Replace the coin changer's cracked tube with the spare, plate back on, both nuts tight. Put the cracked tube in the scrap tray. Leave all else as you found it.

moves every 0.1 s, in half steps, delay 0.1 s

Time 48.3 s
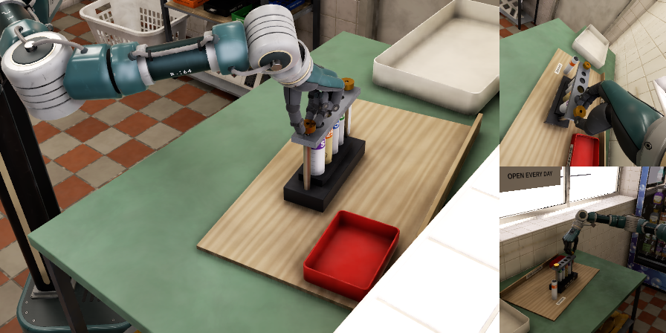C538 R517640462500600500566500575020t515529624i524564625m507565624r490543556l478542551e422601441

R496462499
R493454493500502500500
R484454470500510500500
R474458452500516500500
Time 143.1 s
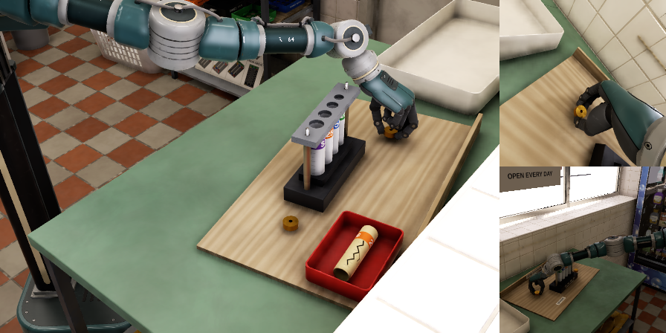C538 R563677509500600500594500465020t515529624i524564625m507564625r490542557l478541551e460614496

R493432500502476501500
R493426500502468501500
R491420499500462500500e495464461
R488416500500460500500
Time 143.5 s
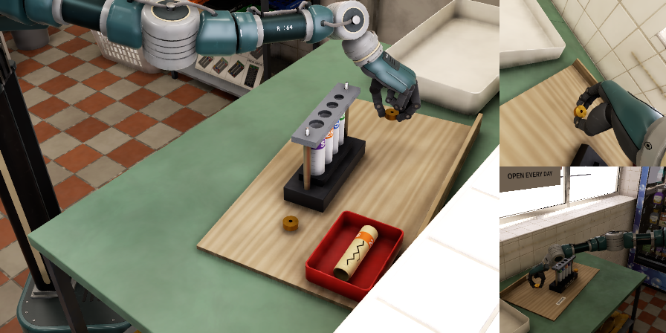C538 R563663509500600500598500482020t515529624i524564625m507564625r490542556l478542551e459608486

R483414496500458500500
R477414495502458501500
R471418490502458501500
R464422486502458501500
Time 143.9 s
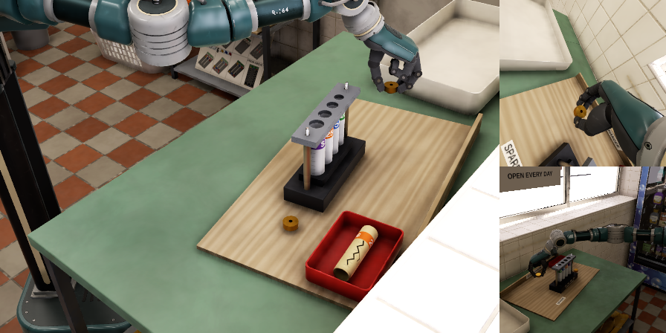C538 R560649508500600500600500508020t515529624i524564625m507564625r490542556l478542551e457603480

R450436481500458500500
R439450477500460500500
R434468473500462500500
R434482473502464501500
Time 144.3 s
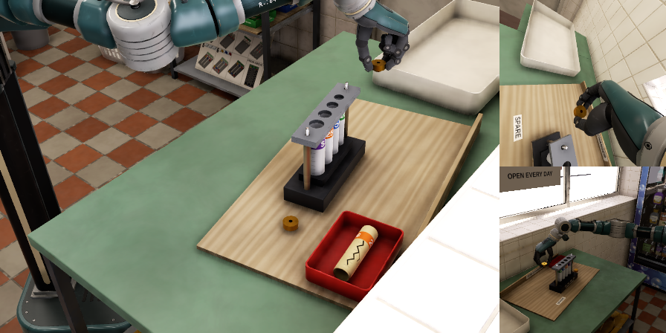C538 R549635503500600500592500539020t515529624i524564625m507564625r490542556l478542551e449600466

R438496478502470501500e466504454
R446504481502478501500
R463512488499486502500
R480516494
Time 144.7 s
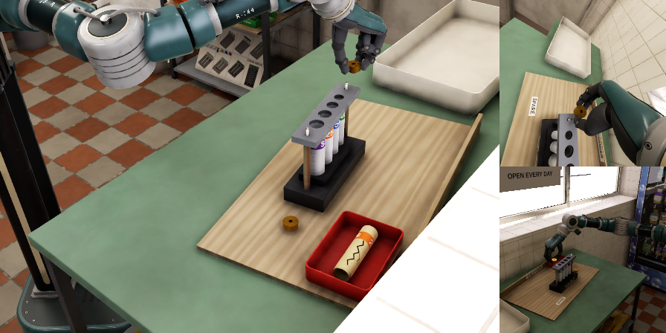C538 R538634498501600500583499555020t515529624i524564625m507564625r490542556l478542551e442601457

R493512500
hold
hold
hold
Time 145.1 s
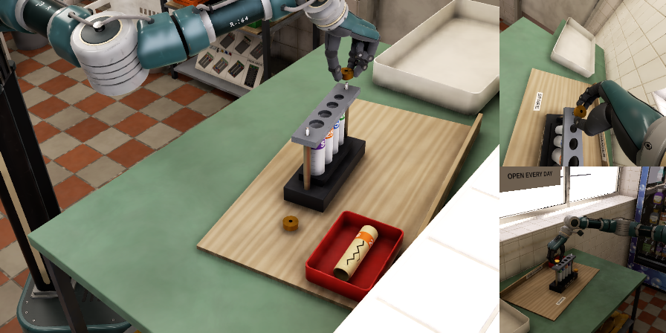C538 R537636498500600500582500557020t515529624i524564625m507564625r490542556l478542551e442602457

R496498502
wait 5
R501498503
hold
hold
R496498502
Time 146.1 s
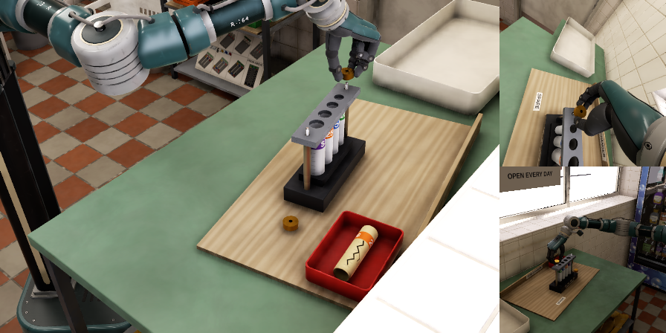C538 R537636498500600500582500557020t515529624i524564625m507564625r490542556l478542551e442602457

hold
hold
R498500503
R499502504
R499506504
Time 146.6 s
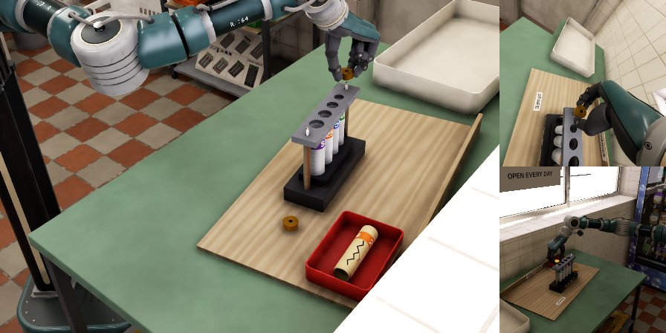C538 R537636498500600500582500557020t515529624i524564625m507564625r490542556l478542551e442602457

R498508503
R496508502
R496506502t501514496i498491497r500501499
R497508501
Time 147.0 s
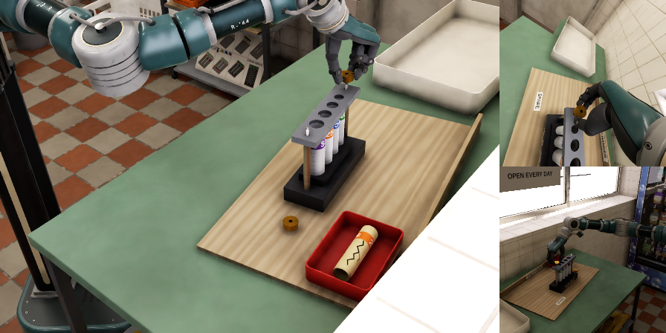C538 R537638498500600500582500557020t515529624i524564625m507564625r490542556l478542551e442603457

R499510502
R496512502
R496508502
R496504502
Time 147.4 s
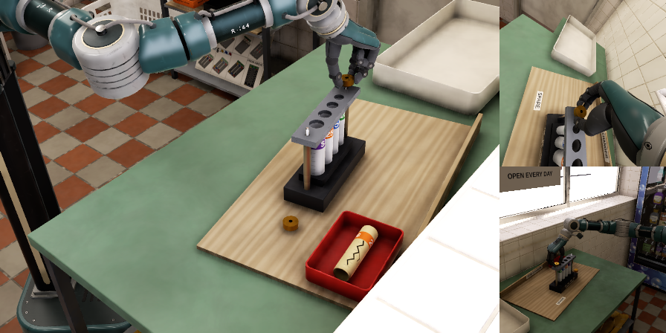C538 R537640498500600500582500557020t515528624i524564625m507564624r490543556l478542551e442604457

hold
hold
R496500502500524500500
R496500502500552500500
